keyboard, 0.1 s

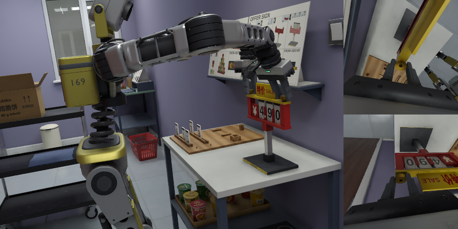R 349 186 1012, 37 90 22, -52 0 86, 29. L 292 188 1218, 0 100 0, -86 0 -51, 29. Base. Camera 465, -2 20 98, 99 11 0

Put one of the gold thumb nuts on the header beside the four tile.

R> z15 L> x10
